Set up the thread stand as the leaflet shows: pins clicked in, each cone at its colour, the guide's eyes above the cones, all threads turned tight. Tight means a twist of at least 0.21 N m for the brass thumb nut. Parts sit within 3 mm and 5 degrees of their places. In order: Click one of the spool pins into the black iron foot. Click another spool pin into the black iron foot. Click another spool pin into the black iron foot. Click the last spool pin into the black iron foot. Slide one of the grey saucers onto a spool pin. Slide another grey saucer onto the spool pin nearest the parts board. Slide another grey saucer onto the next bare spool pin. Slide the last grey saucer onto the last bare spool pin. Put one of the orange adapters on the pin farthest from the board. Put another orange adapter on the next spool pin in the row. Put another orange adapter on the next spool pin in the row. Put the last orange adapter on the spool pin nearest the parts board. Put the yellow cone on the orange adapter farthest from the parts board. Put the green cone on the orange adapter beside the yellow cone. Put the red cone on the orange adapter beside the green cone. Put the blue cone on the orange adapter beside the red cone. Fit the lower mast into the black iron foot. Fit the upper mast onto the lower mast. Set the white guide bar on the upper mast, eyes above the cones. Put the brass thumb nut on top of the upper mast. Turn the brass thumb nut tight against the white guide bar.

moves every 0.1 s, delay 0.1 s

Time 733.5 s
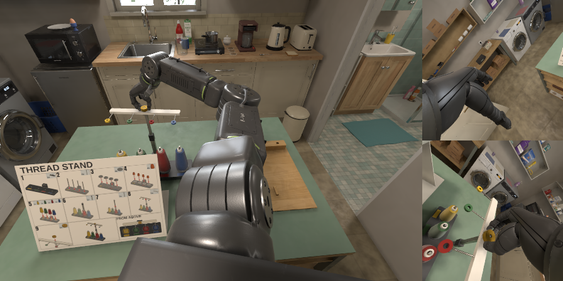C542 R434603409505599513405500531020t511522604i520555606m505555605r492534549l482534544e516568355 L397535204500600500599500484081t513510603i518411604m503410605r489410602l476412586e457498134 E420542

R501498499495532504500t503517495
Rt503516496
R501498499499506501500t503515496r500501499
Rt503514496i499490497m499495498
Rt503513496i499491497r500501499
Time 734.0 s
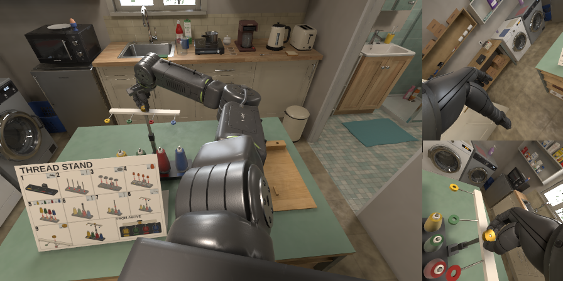C542 R434603409503600504427500568019t512523604i520555606m506555605r491535547l482535543e516567355 L397535204500600500599500484081t513510603i518411604m503410605r489410602l476412586e457498134 E420542

Rm500496499
Rt502506499i499496499m500498500
R501498498500499500500t500500501i499500500m501500500
Rt500499500i500501500m500501500
Rt500499500i500502500m500502500
R502499498501495499500t500499499i500502500m500503500
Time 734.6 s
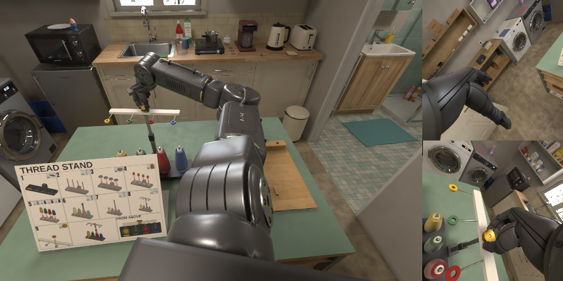C542 R434603409503600504427500568023t512521605i520557606m505556605r491536547l482535543e515567356 L397535204500600500599500484081t513510603i518411604m503410605r489410602l476412586e457498134 E420542

R501499498502486498500t500498500i500503500m500503500
R501499498505474497500t500495500i500506500m500505500r500500501l500499503
R501499497507463496500i500505500r500498505
R501499497509455496500m500503500r500499504l500498505e499498500
R502499497510451497500t501499500i499500500r500498504l500500503
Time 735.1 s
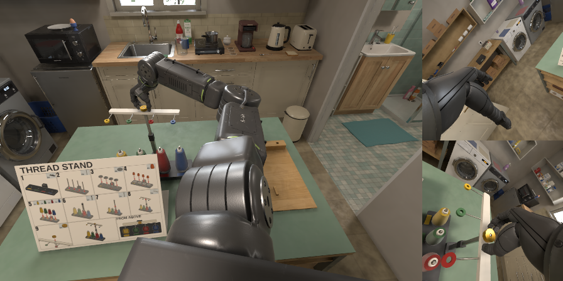C542 R434603409505599511409500542033t512516605i520563606m505561605r492535550l482534545e516568355 L397535204500600500599500484081t513510603i518411604m503410605r489410602l476412586e457498134 E420542

R502499498510450499500m500501500r500498503l500500503
R503499497510450500500r500499503
R502499497510452502500
R502499497510455503500l501500501e487479505
R502499498508461503500r500500501
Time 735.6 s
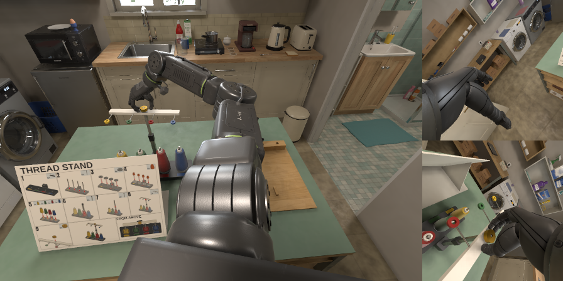C542 R434603409493597525404500472034t513516605i520562606m505563605r492533554l481533549e513566356 L397536204500600500599500484081t513510603i518411604m503410605r489410602l476412586e457498134 E420542

R504498499507469503500e487478504
R505496500505477503500r500501501l500499501e487497501
R504498499503486502500e490509500
R502499498501493501500e493508500
hold
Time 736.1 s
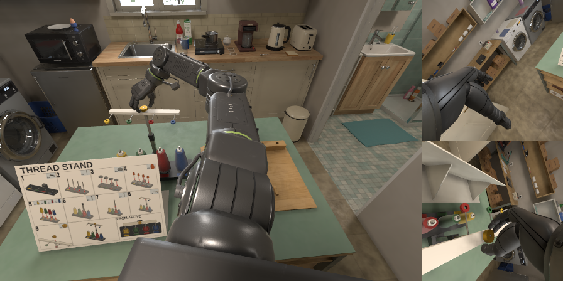C542 R434603409479594527422500438034t513516605i520562606m505563605r492534555l482533550e508560357 L397536204500600500599500484081t513510603i518411604m503410605r489410602l476412586e457498134 E420542

hold
hold
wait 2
Rt500506500i500493500m500495500
hold
Ri500493499m500495500
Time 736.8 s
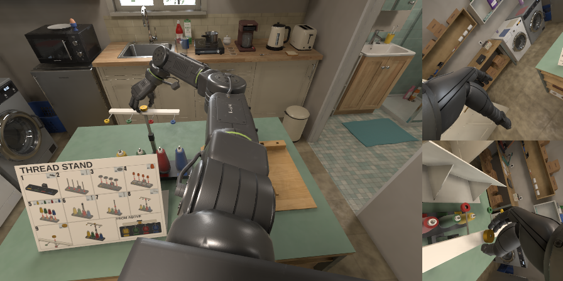C542 R434603409478594527422500437032t513517605i520561606m505562605r492534555l482532550e507561357 L397535204500600500599500484081t513510603i518411604m503410605r489410602l476412586e457498134 E420542

R501499498500501500500t500505500m500495500
Rt501511497i500493498m500496498r500500499l501500499
R502499498500502500500t502521493i499489497m500493497r500500497l501500498
R501499498499508499500t502523491i498487496m499491496
R500498497497517498500t502520493l501500498
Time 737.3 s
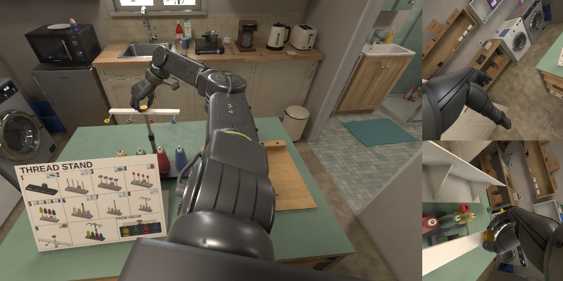C542 R434603409479594527421500438020t513523604i520556605m505556605r492534554l482532549e507560357 L397535204500600500599500484081t513510603i518411604m503410605r489410602l476412586e457498134 E420542

R499498497493533497500t502520493i498486496m499490496r500500498l501500498
R500498498490547496500t503522493m500489496r500500498e507440495
R501498499488557498500t503524492i498486496r500500498l500500498
R502498500488559500500
R501499501488559502500t504522492i498488496m500491497r500500498l500500498e483450488
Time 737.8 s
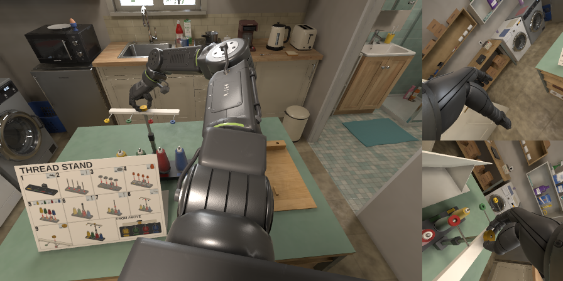C542 R434603409496597523402501482019t512523604i520554605m505556604r492534551l483533546e510541356 L397535204500600500599500484081t513510603i518411604m503410605r489410602l476412586e457498134 E420542

R501499501488558503500t503518494i498490497m500493498r500500498
R501499500489556505500t503515495i499491497m500494498r500500498l500501498e457451481
R501499499492551506500t503513496i499492498m500495499r500501498
R500499499495535505500t503512497i499493498
R500498498l500501499
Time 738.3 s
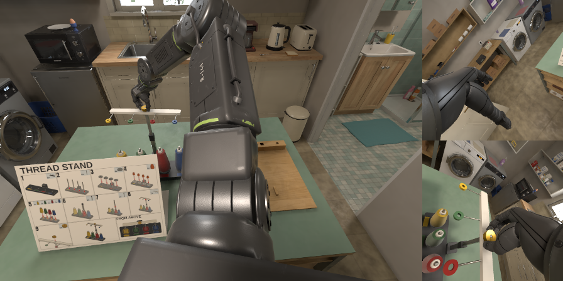C542 R435603409504600505420500560019t512523604i520554606m505556604r492534548l482533544e498520349 L397536205500600500599500484081t513510603i518411604m503410605r489410602l476412586e457498134 E420542

Rt503513496r499501499
hold
hold
hold
Rt502512497r500501500l500501500
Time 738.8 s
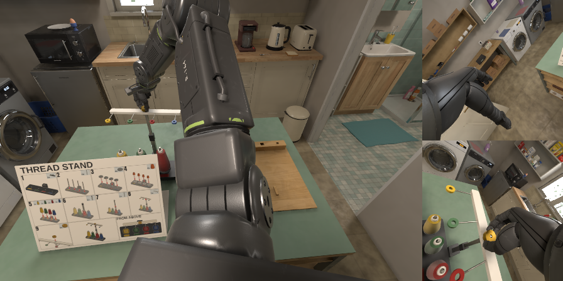C542 R434603409502600502431500572019t513523604i520554606m505556605r491535547l482534543e492517347 L397535205500600500599500484081t513510603i518411604m503410605r489410602l476412586e457498134 E420542

Rt501504499i499497499m500498499l500501500
Rt500499500i500501500m500501500r500499500l500499500
R501499499500498500500t500499500r500499500l500499500
R501499499502489498500t500499500i500502500m500502500
R501499498504477497500t500498500i500503500m500503500
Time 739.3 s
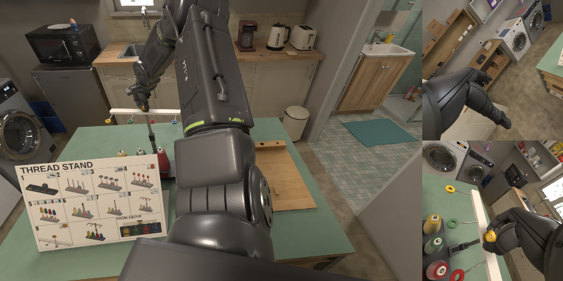C542 R434603409503600503430500572022t513521604i520556606m505557605r491535547l481534543e493517347 L397535204500600500599500484081t513510603i518411604m503410605r489410602l476412586e457498134 E420542

R502499498507463496500t500495500i500506500m500505500r500500501l501500501
R502499498509453496500t500495500i500506500r500498502l501500502
R502500497510447496500t500497500r500499505l501499503
R501500497511446498500l500499505
R500500496512444499500r500500503l500499504
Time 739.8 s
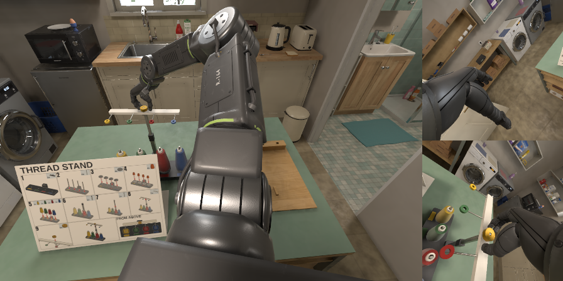C542 R435603409504599514404500528033t513516604i520562606m505562605r491533550l482534545e509532354 L397535205500600500599500484081t513510603i518411604m503410605r489410602l476412586e457498134 E420542

R500499496512444501500r500500502l500500503
R501499496512444503500r500500502
R503499498510449505500
R503500498506465504500r500500502l501500501
R504501498503482502500
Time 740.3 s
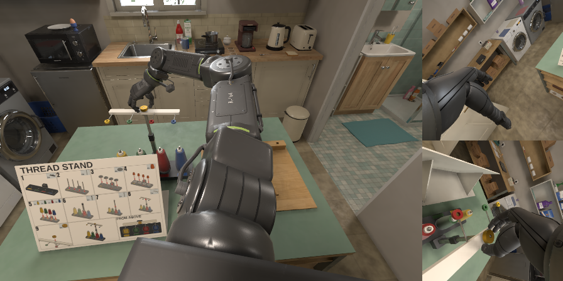C542 R434603409484595527413500450034t512516604i520563606m505563605r491533554l482533549e510553357 L397536204500600500599500484081t513510603i518411604m503410605r489410602l476412586e457498134 E420542

R503500498
hold
hold
hold
hold
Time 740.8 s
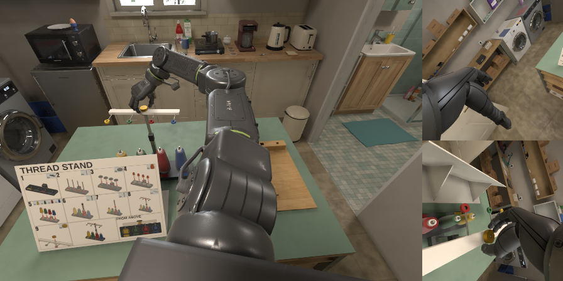C542 R434603409478594526422500437034t512516604i520563606m505563605r492533555l482533550e507558357 L397535204500600500599500484081t513510603i518411604m503410605r489410602l476412586e457498133 E420542

hold
hold
Rt500502500i500496499m500498500
Rt500505500i500493499m500496500
Ri500494500m500496500
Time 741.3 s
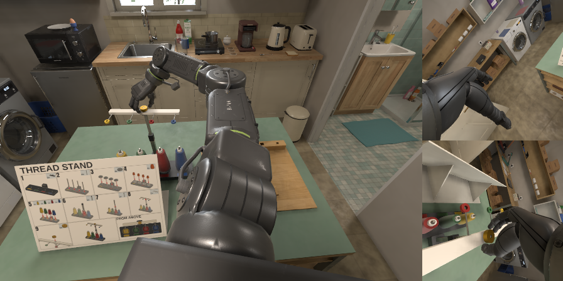C542 R434603409478594526422500437031t513517604i520561605m505562605r492533555l482533550e507558357 L397535204500600500599500484081t513510603i518411604m503410605r489410602l476412586e457498133 E420542

Rt500504500i500496500m500496500
R501499498500501500500t500503500i500497500m500496500
R501499499500503500500t500503500m500496500
R501499499498513499500t500504499i499498499m500499499
R500499499496525497500t501514496i499494498m500495498r500501498l500500498
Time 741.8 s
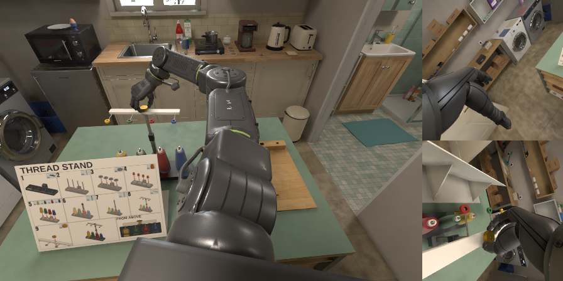C542 R434603409479594527421500439022t512521605i520555605m505556605r492533555l482533550e508558357 L397535204500600500599500484081t513510603i518411604m503410605r489410602l476412586e457498134 E420542

R500499498492539496500t503523492i498490497m499491496r500500497
R500499498490549497500t504527490i498487496m499487495e510455496
R500498499489553499500t504528488i498485495m499485494r500500498l501500498
R499498499489552500500t504530486i498484494m500484493r500500498
R499498500490549502500t504528488i498486495m500485494r500500498l501500498e484454491
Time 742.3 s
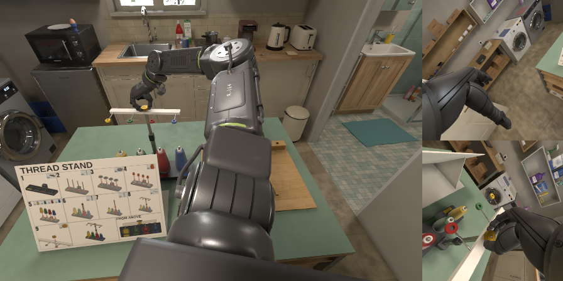C542 R434603409499598521400500495018t512524604i520554605m504556604r492534552l483533547e512543356 L397536204500600500599500484081t513510603i518411604m503410605r489410602l476412586e456498134 E420542

R499499500491548503500t504526489i498488495m500486494r500500498l500500498
R500499499491547504500t503523491i498489496m500488495r500500498l500500498
R501499499492547505500t503520492i498491497m500490496r500500498l500500498
R501499499492548507500t503518494i498492498m500491497r500501498
R502499499493550508500t502516494i498493498l500501499
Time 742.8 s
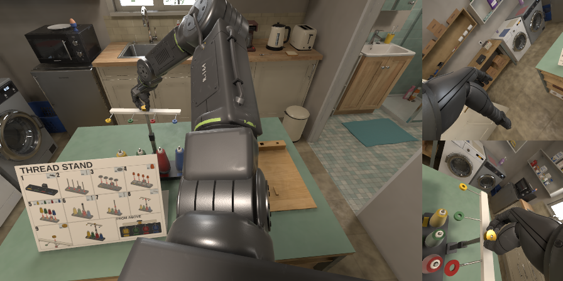C542 R435603409505600505421500561018t512524604i521554605m505557604r492533549l482533544e501523351 L397535204500600500599500484081t513510603i518411604m503410605r489410602l476412586e457498134 E420542

R501499499494549509500t502516495l500501499e436474470
R501499498496546509500m499492498r500501499e442484472
R501499498498532506500t502518494i498491497m499490497l500501499
Rt503520493i498490497
Rt503523492i498488496m500487496r499501499
